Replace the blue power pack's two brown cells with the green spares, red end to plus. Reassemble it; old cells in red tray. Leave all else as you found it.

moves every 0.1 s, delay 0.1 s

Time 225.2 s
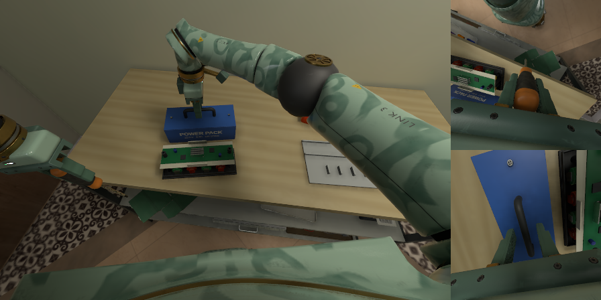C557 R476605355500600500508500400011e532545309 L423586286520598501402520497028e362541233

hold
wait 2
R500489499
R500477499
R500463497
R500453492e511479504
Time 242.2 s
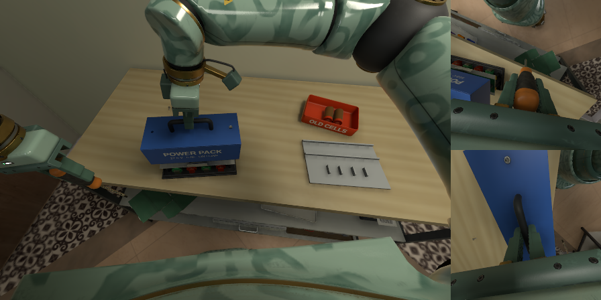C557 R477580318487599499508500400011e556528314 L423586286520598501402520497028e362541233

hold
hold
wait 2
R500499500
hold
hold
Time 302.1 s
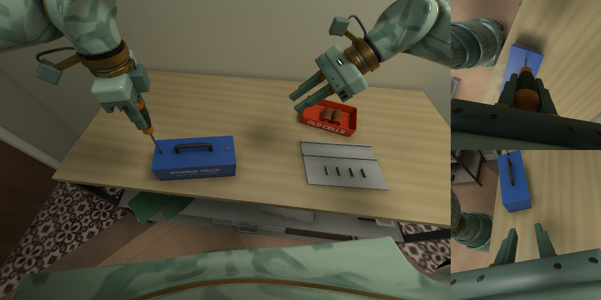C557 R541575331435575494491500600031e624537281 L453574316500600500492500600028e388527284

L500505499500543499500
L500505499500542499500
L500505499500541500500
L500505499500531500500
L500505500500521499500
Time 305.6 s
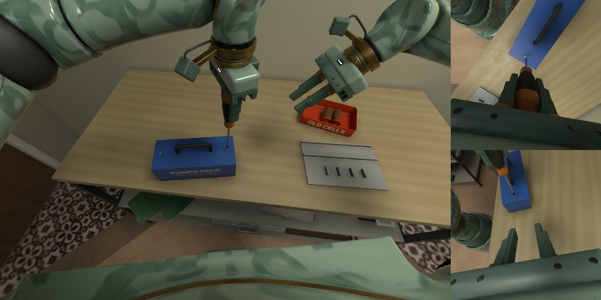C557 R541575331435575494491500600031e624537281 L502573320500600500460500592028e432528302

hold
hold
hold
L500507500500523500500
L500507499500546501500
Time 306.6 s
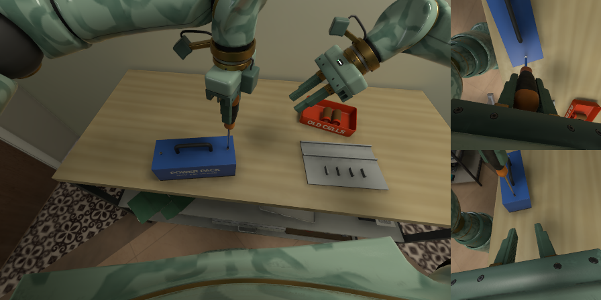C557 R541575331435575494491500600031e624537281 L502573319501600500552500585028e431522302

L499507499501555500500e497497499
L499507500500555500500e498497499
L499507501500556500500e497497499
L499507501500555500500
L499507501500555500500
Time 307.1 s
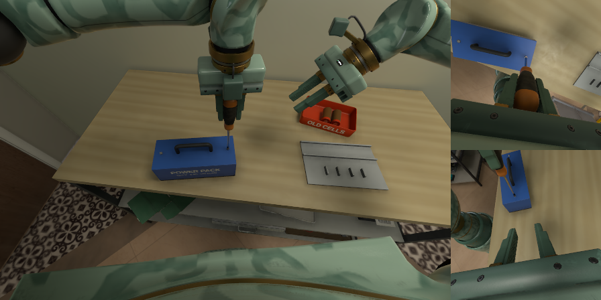C557 R541575331435575494491500600031e624537281 L501573319500600500600500498028e431517301

L499507501500555499500
L499507501500556499500
L499507501500555499500
L499506501500555499500
L500506501499555499500
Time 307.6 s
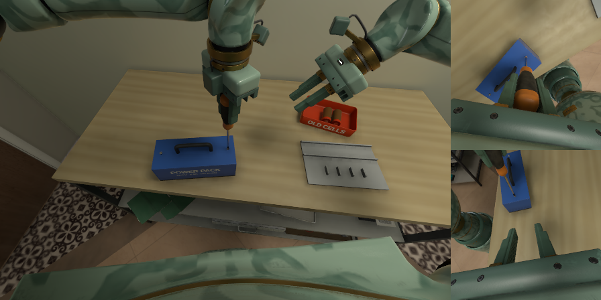C557 R541574331435575494491500600031e625537281 L500573319500600500549500413028e431512300

L500506502499555500500
L501506501499556500500
L501506501499555500500
L501506501499555500500
L501506501499555500500
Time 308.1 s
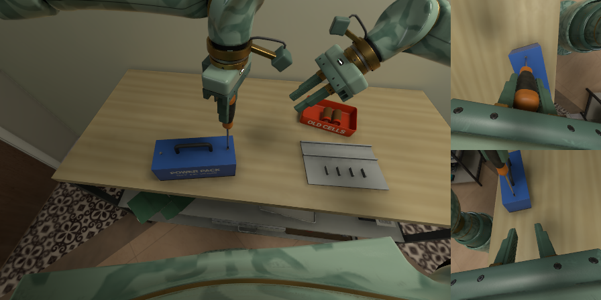C557 R541574331435575494491500600031e624537281 L500573320499600500450500414028e432509298

L501506500499556500500
L501505500499552500500
L500499499499532500500
L500493499499507500500
L499492499500478500500
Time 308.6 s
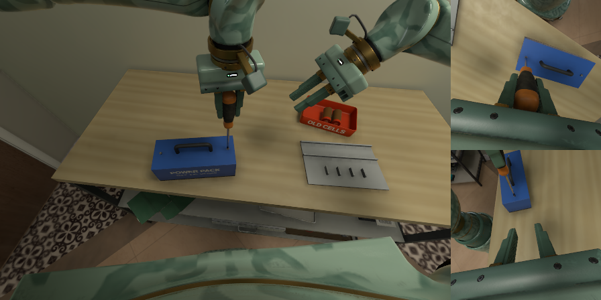C557 R541574331435575494491500600031e624537280 L500572320500600500401500486028e432506297

L499496498500456500500
L499499498500447500500e497506502
L499499499500445500500
L499500498501444500500
L500499497501444500500
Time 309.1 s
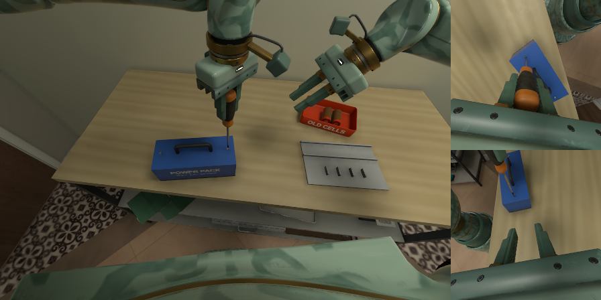C557 R541575331435575494491500600031e624537280 L500571320500600499447499415028e431508298

L500499497500444499500
L500500498500444499500
L501500499500444500500
L501499498500444500500
L501499498501444500500
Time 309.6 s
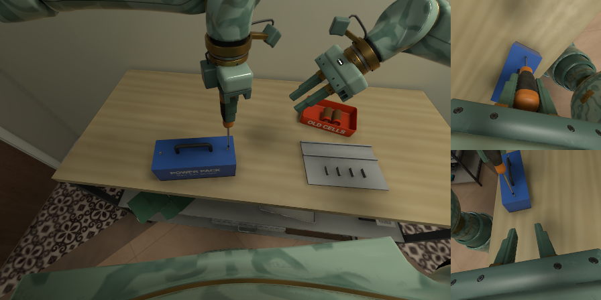C557 R541575331435575494491500600031e624537280 L500571319500600499540499408028e431510298

L501499499501444500500e499510502
L502500499500444500500
L502500500500444500500
L502500500500444500500
L501499500500444499500
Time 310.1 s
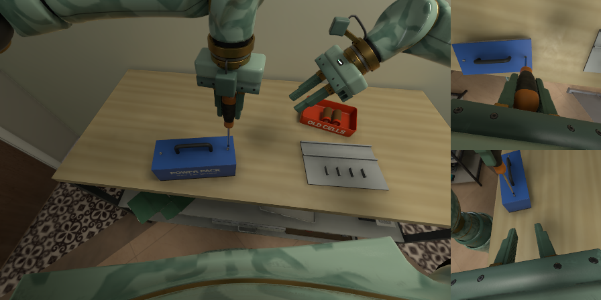C557 R541575331435575494491500600031e624537280 L501571319500600500600500491028e431515300

L501499500500444500500
L501499500500444500500
L501499501501444500500
L500500501500444500500
L500500501500445500500
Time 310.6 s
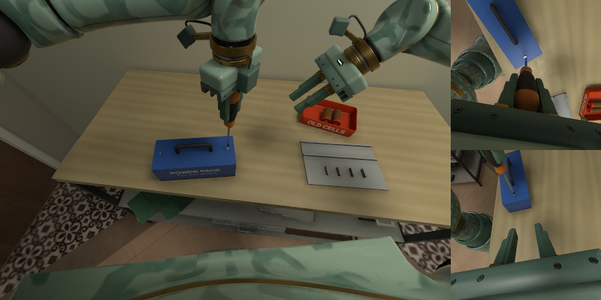C557 R541575331435575494491500600031e624537281 L502571319500600501555499583028e431519301

L500501500500448500500
L500506500500468500500
L500512500
L500509500
L499507500501500500500
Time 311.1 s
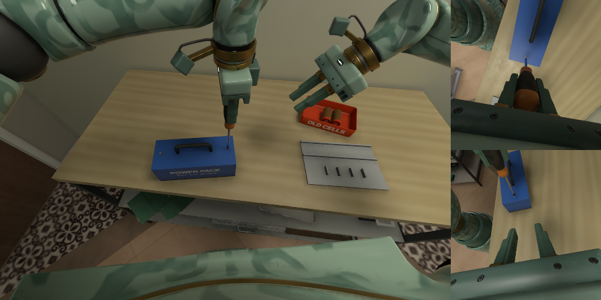C557 R541575331435575494491500600031e624537281 L502573320500600500487500599029e432524302

hold
hold
L499506500500524500500
L499506499500548500500
L499506499500556501500
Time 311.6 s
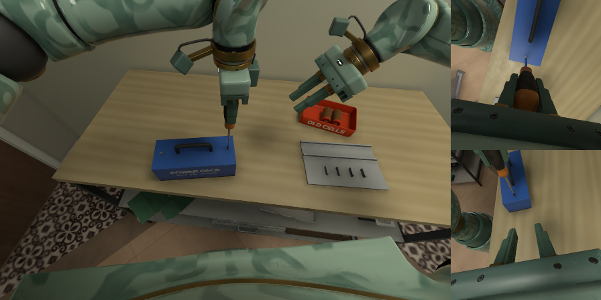C557 R541575331435575494491500600031e624537281 L502573320500600500501500600028e432523302

L500506499500558501500
L499505499500557500500e498496499
L499505499501558500500e497497499
L498505499501557500500
L498505500500558500500
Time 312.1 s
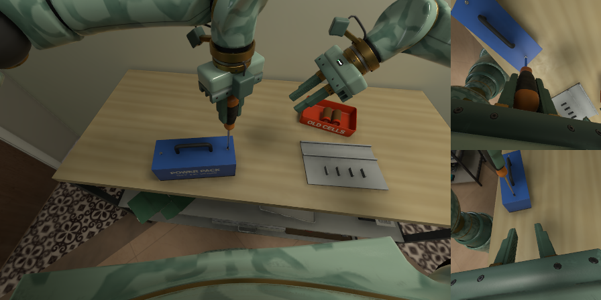C557 R541575331435575494491500600031e624537281 L502573319500600500588500548028e431518301

L498505500500558500500
L499505500500558500500
L499505501500557500500
L499505501500557499500
L499505501500558499500
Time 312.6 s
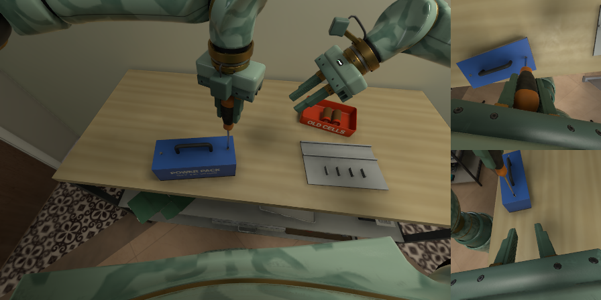C557 R541575331435575494491500600031e624537281 L501573319500600500584500446028e431513300

L499505501500557499500
L500505501499558500500
L500505501499557500500
L500505501499557499500
L500505501499558499500
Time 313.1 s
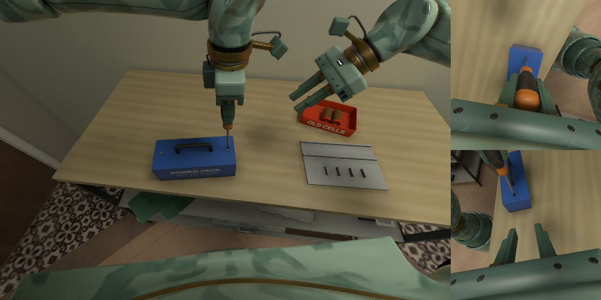C557 R541575331435575494491500600031e624537281 L500573319499600500493500400028e432509299

L501505501499557500500
L501505501499557500500
L501505500499557500500
L501504500499553500500
L500498500499533500500
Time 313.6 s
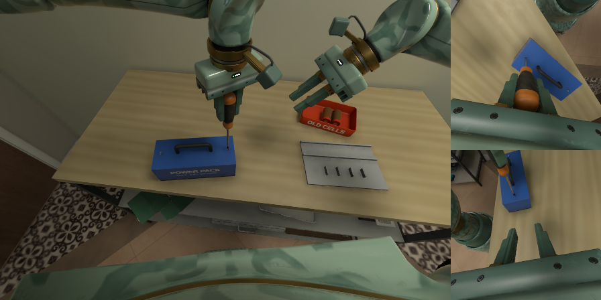C557 R541575331435575494491500600031e624537281 L500573320499600500409500459028e433507298

L500492499499508500500
L499491499500479500500
L499496498501456500500
L499499498501447500500e495507502
L499499498500445499500
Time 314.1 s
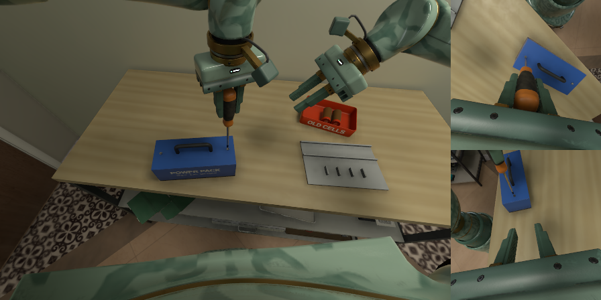C557 R541575331435575494491500600031e624537281 L500571320499600500417499444028e432507298

L499500499500444499500
L500499498500443500500
L500499497500444500500
L500500498500444500500
L500500498500444500500
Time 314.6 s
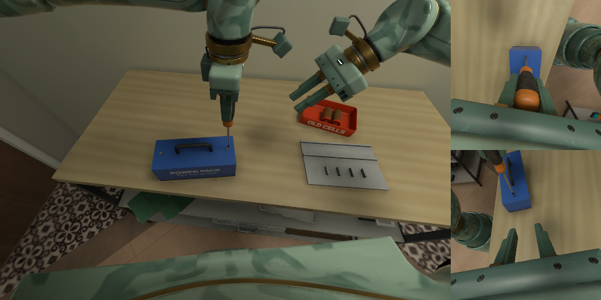C557 R541575331435575494491500600031e624537281 L500571319500600499498499400028e431509298

L501499498501444500500
L501499498501444500500
L502499499500444500500
L502500499500444499500
L501500500500444500500
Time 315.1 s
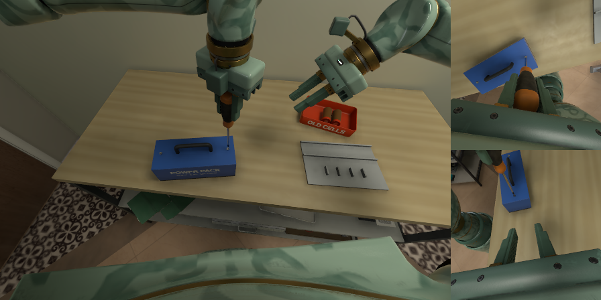C557 R541575331435575494491500600031e624537281 L501571318500600500587500450028e431511299

L501499500500444500500
L502499500500443500500
L501500500500445500500
L501499500501444500500
L501499500501444500500
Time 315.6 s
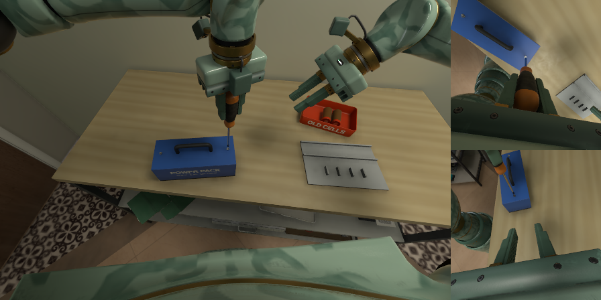C557 R541575331435575494491500600031e624537281 L501571319500600500585500552028e431515300

L500500501500444500500e501513503
L500499502500445499500
L500501501500449500500
L500507500500469500500
L500512499500489500500
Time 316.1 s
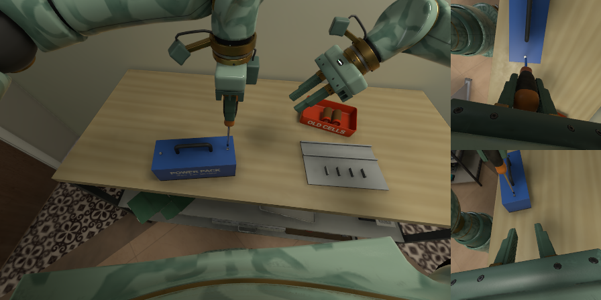C557 R541575331435575494491500600031e624537280 L502571320500600500498500600028e432521301

L500509499500498500500
hold
hold
hold
L499505500500524500500
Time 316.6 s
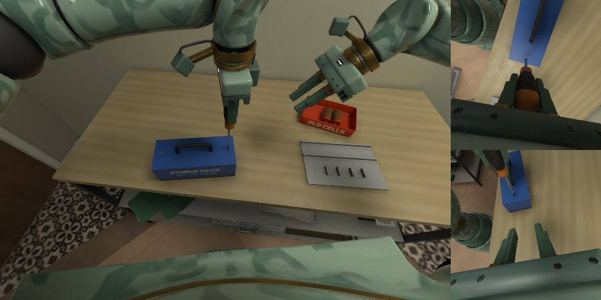C557 R541575331435575494491500600031e624537281 L502573320500600500487500599028e432523302

L499505499500548500500
L499505498500557500500
L499505498500557501500
L499505499500557501500
L499505499500557500500
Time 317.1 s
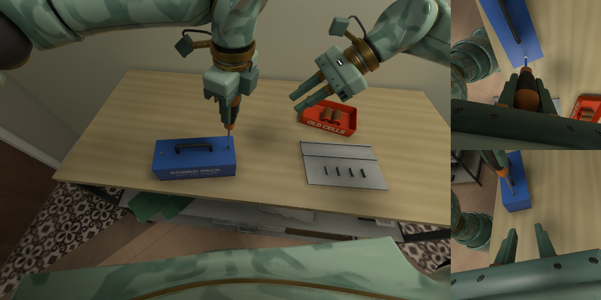C557 R541575331435575494491500600031e624537281 L502573319500600500560500580028e431518301

L499505499500557500500
L498504499500557500500
L498504500500558500500
L498504500500557500500
L499504500500557500500
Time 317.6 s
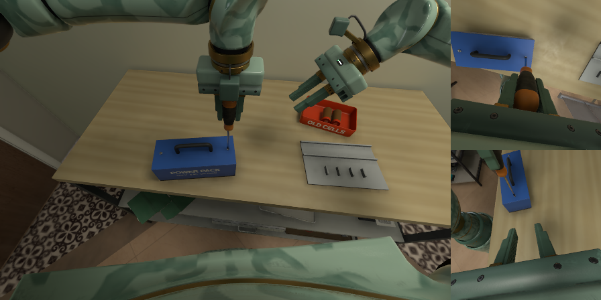C557 R541575331435575494491500600031e624537281 L501574319500600500599500485028e431514300

L499504501500557500500
L499504501500557500500
L499504501500557499500
L499504501500558499500
L500504501499558500500
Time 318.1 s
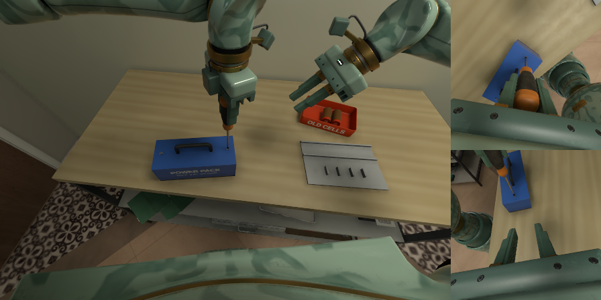C557 R541575331435575494491500600031e624537281 L500574319500600500535500406028e431510299

L500504501499557500500
L500504501499556500500
L500504501499557500500
L501504501499558500500
L501504500499557500500
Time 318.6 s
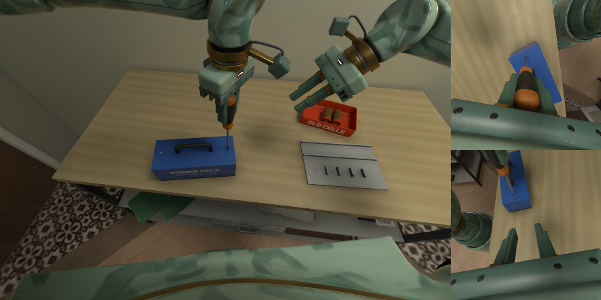C557 R541575331435575494491500600031e624537281 L500574320499600500434500425028e432507298

L501503500500553500500
L500497500500533500500
L500491500499508500500
L499490499500479500500
L499495498500456500500
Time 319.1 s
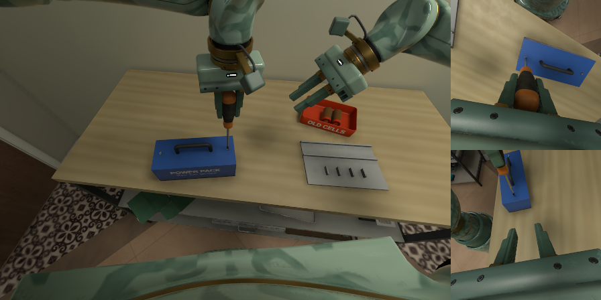C557 R541575331435575494491500600031e624537280 L501571320499600500402499480028e433505297

L499499498500446500500e495507502
L499500499500445500500
L499500498500444499500
L499499497501444500500
L500499497501444500500
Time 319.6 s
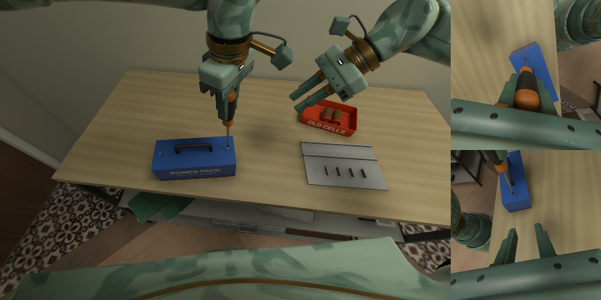C557 R541575331435575494491500600031e624537280 L500571319500600499457499410028e431507297

L501499498500444500500
L501500498500444500500
L501500498500444500500
L501499499501445499500
L501499499501444500500
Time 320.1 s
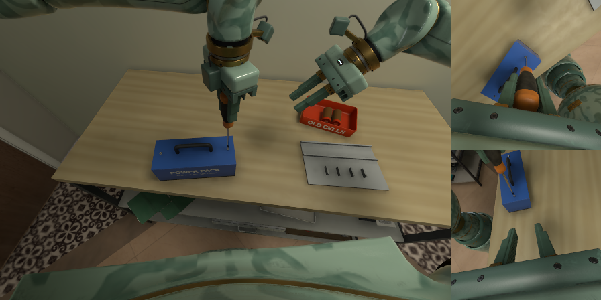C557 R541575331435575494491500600031e624537281 L501571318500600500567499425028e431510298

L501500499500444500500
L502500499500444500500
L502499500500443500500
L501499500500444500500
L501499500500444500500
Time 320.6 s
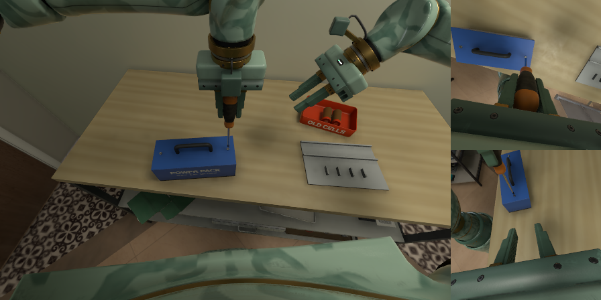C557 R541575331435575494491500600031e624537281 L501571319500600500597500523028e431513299

L501499500501444500500
L501500501501445500500
L500500501500444499500
L500499501500444499500e500512503
L500500501500448500500
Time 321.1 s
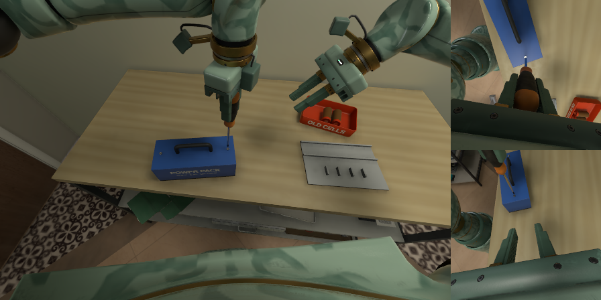C557 R541575331435575494491500600031e624537281 L502571319500600501527499596028e431517301

L500507500500468500500
L500512499500489500500
L500508499500498500500
L499504500
hold
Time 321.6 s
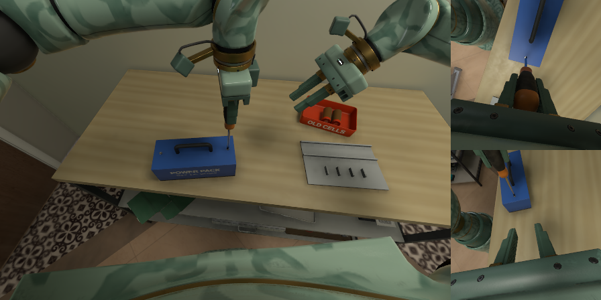C557 R541575331435575494491500600031e624537281 L502574320500600500487500599028e432520301

hold
L500505499500524500500
L500505498500548500500
L500505498500556501500
L499505498500558501500
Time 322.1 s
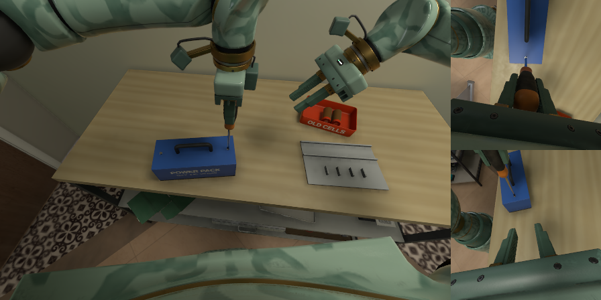C557 R541575331435575494491500600031e624537281 L502574319500600500521500598028e432519301

L499505499500557500500
L498505499500557500500
L498505499500557500500
L499505500500558500500
L499505500500557500500
